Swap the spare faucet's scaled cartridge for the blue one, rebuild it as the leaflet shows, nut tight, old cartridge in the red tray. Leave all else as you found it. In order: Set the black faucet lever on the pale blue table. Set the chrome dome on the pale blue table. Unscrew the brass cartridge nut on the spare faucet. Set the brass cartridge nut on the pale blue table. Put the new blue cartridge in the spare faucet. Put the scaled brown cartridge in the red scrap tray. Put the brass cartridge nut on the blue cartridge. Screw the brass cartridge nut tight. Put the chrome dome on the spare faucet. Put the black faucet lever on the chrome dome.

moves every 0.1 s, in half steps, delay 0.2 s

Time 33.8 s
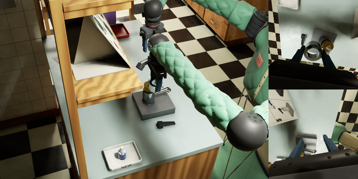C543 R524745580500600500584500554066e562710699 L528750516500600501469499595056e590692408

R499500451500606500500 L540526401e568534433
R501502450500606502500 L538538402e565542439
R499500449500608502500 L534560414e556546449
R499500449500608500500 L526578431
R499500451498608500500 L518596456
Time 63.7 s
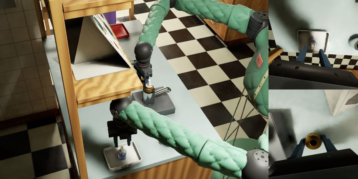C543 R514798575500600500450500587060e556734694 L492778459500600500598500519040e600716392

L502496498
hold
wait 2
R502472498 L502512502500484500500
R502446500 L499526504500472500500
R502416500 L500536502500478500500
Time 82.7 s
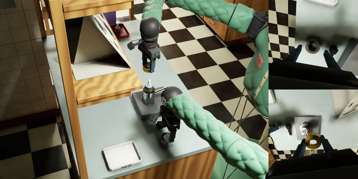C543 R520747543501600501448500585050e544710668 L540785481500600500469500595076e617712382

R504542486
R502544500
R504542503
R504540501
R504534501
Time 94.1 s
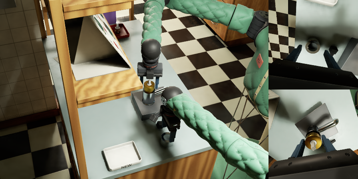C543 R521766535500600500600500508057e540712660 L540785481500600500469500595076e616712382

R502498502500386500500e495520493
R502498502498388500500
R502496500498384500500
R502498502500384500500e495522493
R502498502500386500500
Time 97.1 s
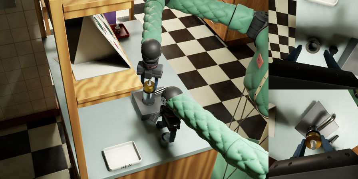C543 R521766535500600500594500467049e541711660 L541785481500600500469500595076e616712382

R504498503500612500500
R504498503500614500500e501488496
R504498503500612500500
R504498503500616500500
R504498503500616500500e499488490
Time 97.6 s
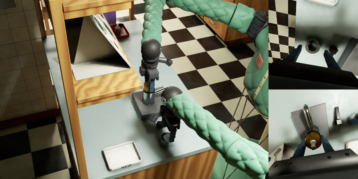C543 R521766535500600500520500402049e541707660 L540785481500600500469500595076e616712382

R504498503500614500500
R504498503500614500500
R504498503500614500500e501482490
R504498503500606500500
R502498502500570500500
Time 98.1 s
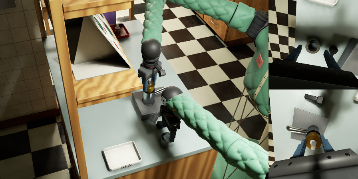C543 R521767535500600500426500432049e542702659 L540785481500600500469500595076e616712382

R502498502500528500500
hold
hold
R502498502500500500510
R502498502500500500508
hold
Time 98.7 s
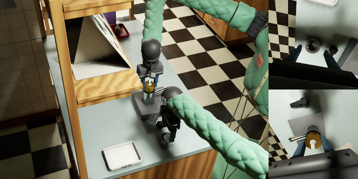C543 R521767535500600500405500468049e543698659 L541785481500600500469500595076e616712382

hold
R504498503500492500500
R504496503500454500500
R502496502500412500500
R502498502500390500500e491528495
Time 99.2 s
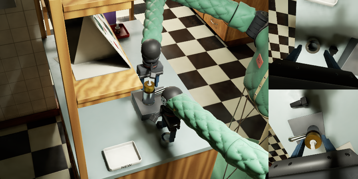C543 R521767535500600500406500466057e543698659 L540785481500600500469500595076e616712382

R502500502500388500500
R502496500500384500500
R502498502500388500500
R502498502498384500500e493526493
R502498502498386500500
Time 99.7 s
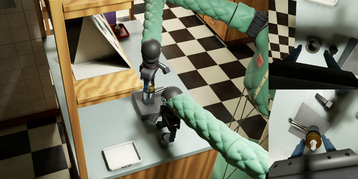C543 R521767535500600500469500405057e542704659 L540785481500600500469500595076e616711382

R502498502500386500500
R504498503500388502500
R502496502500386502500e495520495
R502498502500388500500
R502496502500384500500
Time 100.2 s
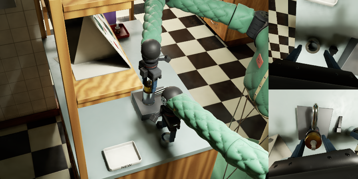C543 R521767535500600500566500425057e541709660 L541785481500600500469500595076e617712382

R502498502500386500500
R502498502500386500500e495522495
R502498502500386500500
R502496502500384500500
R502498502500386500500e495522493
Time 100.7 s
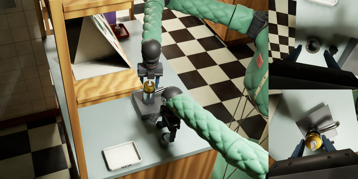C543 R521767535500600500598500517057e540713660 L540785481500600500469500595076e617712382

R502498502500384500500
R504496503500386500500
R504496503500388500500e495520491
R502498502500386500500
R500498502500386500500
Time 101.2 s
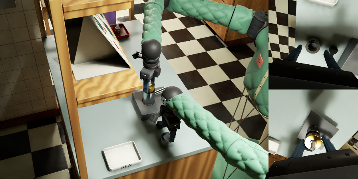C543 R521767535500600500536500593057e540717660 L541785481500600500469500595076e616711382

R502498502500394500500e495516489
R502498502500432500500
R502496500500474500500
hold
R504498503500500500479
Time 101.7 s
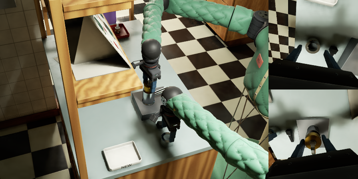C543 R521767535500600500448500586057e539720660 L540785481500600500469500595076e616711382

hold
R502498502
hold
hold
hold
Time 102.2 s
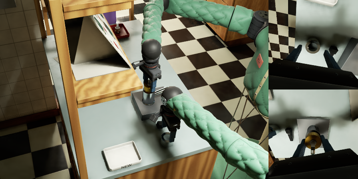C543 R521767535500600500446500584050e539720660 L541785481500600500469500595076e616711382

R502496502500508500500
R502496502500546500500
R502496502500588500500
R502496502500608500500e499492494
R502496502500614500500
R502496502500614500500
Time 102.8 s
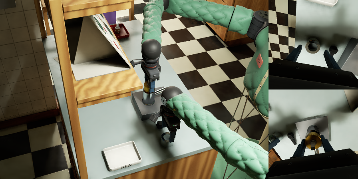C543 R521767535500600500475500597050e539720660 L540785481500600500469500595076e616711382

R502496502500614500500e499492494
R502496502500616500500
R501496504500614500500
R501496504500612500500e499490492
R501496504500612500500
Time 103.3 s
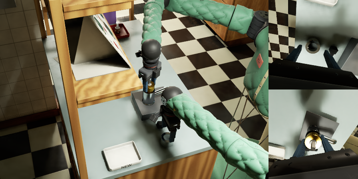C543 R521767535500600500571500571050e540716660 L540785481500600500469500595076e616711382

R501496504500614500500
R501496504500614500500e499490492
R501496504500616500500
R503496505500612500500
R503496505500612500500e499490492
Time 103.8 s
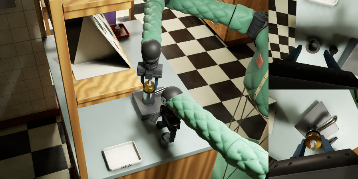C543 R521767535500600500597500475050e541712660 L540785481500600500469500595076e616711382

R503496505500614500500
R503496505500612500500e499486490
R504496503500614500500
R504496503500616500500
R504496503500612500500e499486490
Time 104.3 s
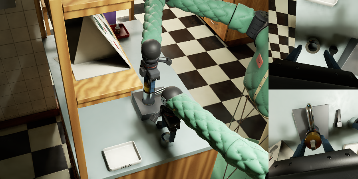C543 R521767535500600500530500405050e541707660 L540785481500600500469500595076e616711382

R504496503500614500500
R504496503500616500500
R504496503500614500500e501484490
R504496503500604500500
R504496503500570500500
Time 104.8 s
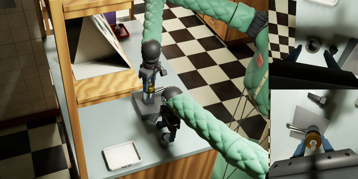C543 R521767535500600500433500426050e542702659 L541785481500600500469500595076e616711382

hold
hold
hold
R502496500500500500510
R502496500498500500507
hold
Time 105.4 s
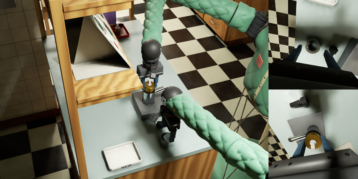C543 R521767535500600500405500468050e543699659 L540785481500600500469500595076e617712382

hold
R502498502
hold
R501498504500474500500 L502508502
R504498503500432500500 L504528499
R502498502500398500500e491524493 L504542499
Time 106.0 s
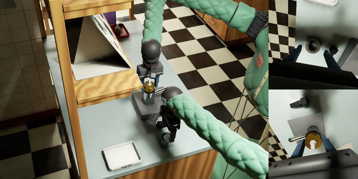C543 R521767535500600500405500468057e543699659 L541785481500600500469500595076e617712382

R502498502500386500500 L504546501
R502496502500386502500 L502532502
R504498503500388502500 L502518502
R502496502500386500500e493524493 L502502502500500500466
R502496502500386500500
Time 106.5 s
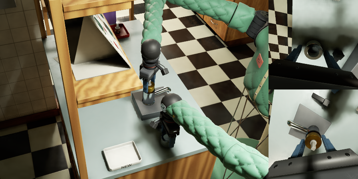C543 R521767535500600500460500408057e542704660 L541795480500600500469500595076e616716381

R502498502500386500500
R502498502500388500500
R502496502500386500500e493522491
R502498502500386500500 L502498502
R502498500498386500500
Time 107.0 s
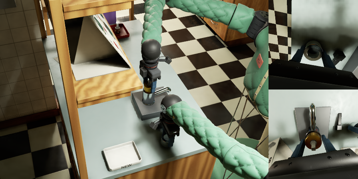C543 R521767535500600500558500418057e541709660 L541795480500600500469500595056e616716381

R502498502498386500500e495524495
R502498502500388500500
R504496503500386500500
R502498502500386500500
R502498502500388500500e496516497
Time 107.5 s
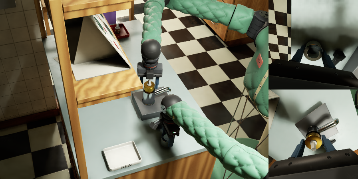C543 R521767535500600500600500508057e540713660 L541796480500600500469500595056e616716381

R502498502500384500500
R502496502498386500500
R502496502498388500500
R502498502500386500500e495518491
R502498502500386502500
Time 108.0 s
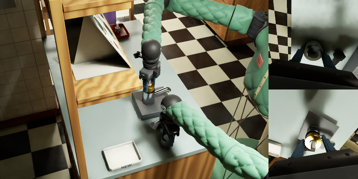C543 R521767535500600500545500590057e540717660 L541796480500600500469500595056e616716381

R502496502500384500500
R502496502500412500500
R502498500500456500500
hold
hold
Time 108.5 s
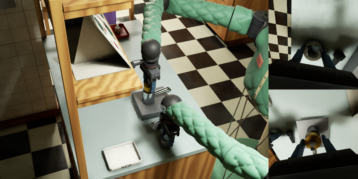C543 R521767535500600500451500587057e539721660 L541796480500600500469500595056e616716381

R502496502500500500479
hold
hold
hold
hold
hold
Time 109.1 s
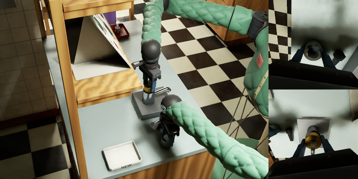C543 R521767535500600500446500584049e539721659 L541796480500600500469500595056e616716381

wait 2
R502498502500544500500e499498496
R502498502500588500500
R502498502500608500500
R502498502500608500500e499494494
R504498503500610500500
R504498503500608500500
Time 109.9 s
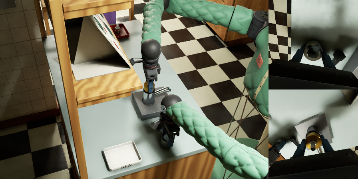C543 R521767535500600500493500600049e539719660 L541796480500600500469500595056e616716381

R502498502500610500500
R502498502500608500500e499492494
R502498502500608500500
R502498502500608500500
R502498502500608500500e499490492
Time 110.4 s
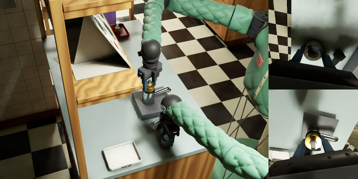C543 R521767535500600500580500560049e540716660 L541796480500600500469500595056e616717381

R502498502500608500500
R502498502500608500500
R502498502500610500500e499490492
R502498502500608500500
R502498502500610498500
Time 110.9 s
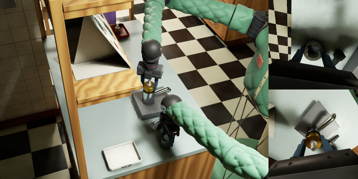C543 R521767535500600500594500466049e541712660 L541796480500600500469500595056e616717381

R502498502500608498500
R502498502500610500500e499488492
R502498502500610500500
R502498502500604500500
R502498502500578500500e499492492
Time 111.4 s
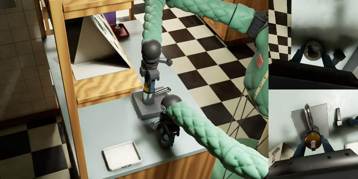C543 R521767535500600500525500403049e541707660 L541796480500600500469500595056e616717381

R502498502500550500500
R502498502500534500500
R502498502500530500500
R502498502500530500500
R502498502500530500500
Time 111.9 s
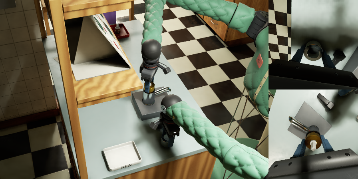C543 R521767535500600500463500407049e542704659 L541796480500600500469500595056e616717381

R502498502500532500500
R502498502500532500500
R502498502500532500500
R502498502500530500500
R502498502500496500500
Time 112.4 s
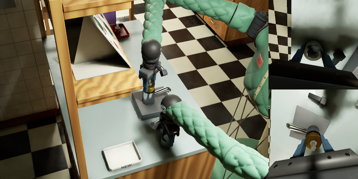C543 R521767535500600500440500420049e542703659 L541796480500600500469500595056e616717381

hold
hold
hold
hold
R502498502500494500510
hold
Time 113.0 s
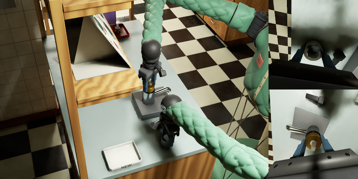C543 R521767535500600500436500423049e542703659 L541796480500600500469500595056e616717381

hold
hold
R502492502 L502492502
R504472503 L502472502
R504450503 L502448502
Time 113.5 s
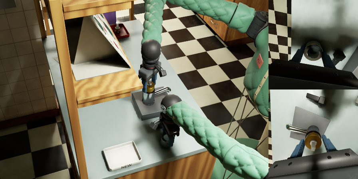C543 R521767535500600500438500422059e542703659 L541796480500600500469500595056e616717381

R504426503 L504418503
R503414507 L504398503e503462505
R502420531 L501384504e501454508
R501440561 L499382506e499454510
R501466591 L495388520e485458518
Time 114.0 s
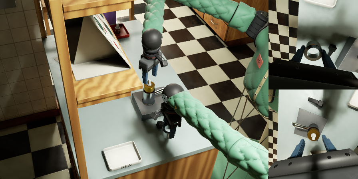C543 R521752536500600500438500422059e544697660 L541778480500600500469500595056e618711381

R503486607 L489392535e472458528
R502494615 L482408558e451454544
R504496614 L473426575
R504496612e548514588 L467450592
R505496610 L466472600
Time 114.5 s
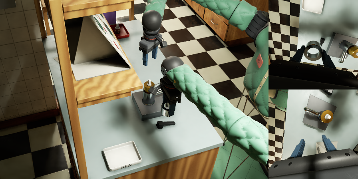C543 R521746561500600500438500422059e553697680 L538751489500600500469500595056e615698386

R503494607 L463484606
R504496602 L462488608e413482587
R503496579 L463490606e421482588
R504494557 L463492604e423488590
R504496527 L467504592e430502583
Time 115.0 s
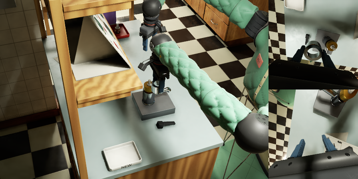C543 R522746588500600500438500422059e568701703 L528745515501600499469501595056e595690405

L473520573e444510567
L486536544
L495542518
L502542502
L502538498
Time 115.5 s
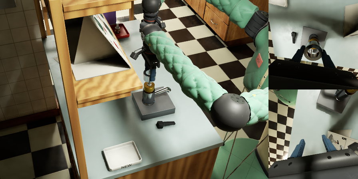C543 R522746593500600500438500422059e572702708 L521750535500600499469501595056e580688423

R502496500 L502524498
L502510498
hold
hold
hold
